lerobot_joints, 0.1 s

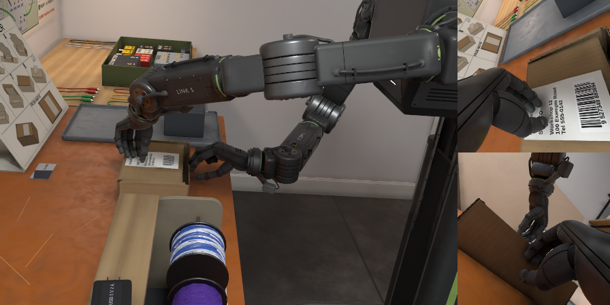R joints 16 14 -65 93 -72 -66 92, 505 2 43, 80 -4 -59, 59 -2 80, 14, tips 13 25 104, 20 52 105, 5 52 105, -9 33 56, -18 33 50. L joints 84 12 -110 53 116 -38 -31, 632 7 78, -2 4 -100, -48 87 5, 14, tips 13 -26 104, 18 -53 106, 3 -54 105, -10 -53 102, -23 -55 92. Torso joints 700. Base. Camera 531 1014 563, -8 -90 -42, -99 5 9
{"right_j1.pos": 15.8, "right_j2.pos": 13.5, "right_j3.pos": -65.1, "right_j4.pos": 92.7, "right_j5.pos": -71.8, "right_j6.pos": -65.6, "right_j7.pos": 92.5, "right_grip.pos": 18, "right_thumb_x.pos": 13.2, "right_thumb_y.pos": 25.4, "right_thumb_z.pos": 104.3, "right_index_x.pos": 19.9, "right_index_y.pos": 52.3, "right_index_z.pos": 105.2, "right_middle_x.pos": 5.4, "right_middle_y.pos": 52.4, "right_middle_z.pos": 105.3, "right_ring_x.pos": -8.5, "right_ring_y.pos": 33.5, "right_ring_z.pos": 55.6, "right_little_x.pos": -18.0, "right_little_y.pos": 32.7, "right_little_z.pos": 50.1, "left_j1.pos": 83.9, "left_j2.pos": 12.2, "left_j3.pos": -109.9, "left_j4.pos": 53.5, "left_j5.pos": 116.3, "left_j6.pos": -38.1, "left_j7.pos": -31.4, "left_grip.pos": 18, "left_thumb_x.pos": 12.8, "left_thumb_y.pos": -26.3, "left_thumb_z.pos": 104.5, "left_index_x.pos": 17.6, "left_index_y.pos": -53.1, "left_index_z.pos": 105.6, "left_middle_x.pos": 3.5, "left_middle_y.pos": -53.5, "left_middle_z.pos": 105.4, "left_ring_x.pos": -10.0, "left_ring_y.pos": -52.7, "left_ring_z.pos": 102.4, "left_little_x.pos": -23.1, "left_little_y.pos": -54.8, "left_little_z.pos": 92.1, "t1.pos": 700.5, "forward.pos": 0.0, "left.pos": 0.0, "turn_left.pos": 0.0}

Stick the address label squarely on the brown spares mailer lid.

{"right_j1.pos": 15.9, "right_j2.pos": 13.5, "right_j3.pos": -65.0, "right_j4.pos": 92.6, "right_j5.pos": -71.5, "right_j6.pos": -65.5, "right_j7.pos": 92.4, "right_grip.pos": 18, "right_thumb_x.pos": 13.0, "right_thumb_y.pos": 25.0, "right_thumb_z.pos": 104.3, "right_index_x.pos": 20.0, "right_index_y.pos": 53.1, "right_index_z.pos": 105.4, "right_middle_x.pos": 5.5, "right_middle_y.pos": 52.9, "right_middle_z.pos": 105.5, "right_ring_x.pos": -8.6, "right_ring_y.pos": 33.4, "right_ring_z.pos": 55.6, "right_little_x.pos": -17.8, "right_little_y.pos": 32.8, "right_little_z.pos": 49.5, "left_j1.pos": 83.5, "left_j2.pos": 11.9, "left_j3.pos": -110.0, "left_j4.pos": 52.8, "left_j5.pos": 116.4, "left_j6.pos": -38.3, "left_j7.pos": -31.8, "left_grip.pos": 20, "left_thumb_x.pos": 12.9, "left_thumb_y.pos": -26.2, "left_thumb_z.pos": 104.5, "left_index_x.pos": 17.6, "left_index_y.pos": -55.0, "left_index_z.pos": 105.8, "left_middle_x.pos": 3.2, "left_middle_y.pos": -55.6, "left_middle_z.pos": 106.9, "left_ring_x.pos": -10.0, "left_ring_y.pos": -52.6, "left_ring_z.pos": 102.4, "left_little_x.pos": -23.2, "left_little_y.pos": -54.7, "left_little_z.pos": 92.1, "t1.pos": 700.2, "forward.pos": 0.1, "left.pos": 0.1, "turn_left.pos": 0.0}
